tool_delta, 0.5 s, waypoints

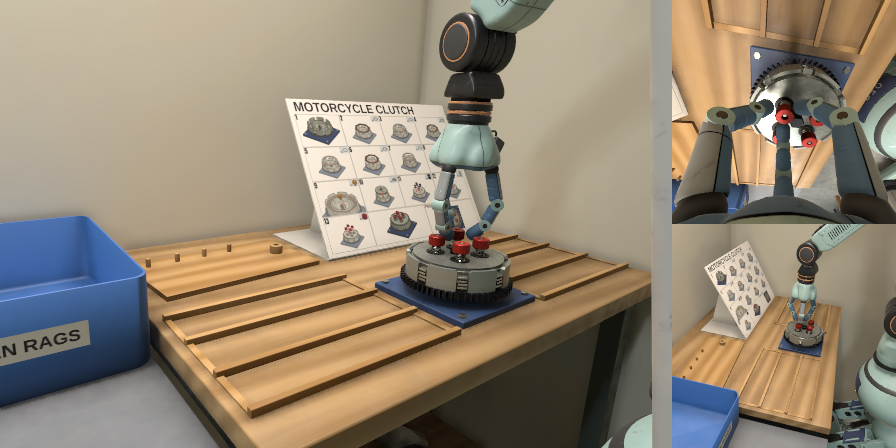R 181 168 673, -1 100 0, 28 0 -96, 27, tips 0 -22 146, 19 11 146, -18 9 146. Base. Camera 258, 1 24 97, 100 -4 0

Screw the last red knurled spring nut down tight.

R500500500500500508492t500504500i496498500m504499500 B500500500
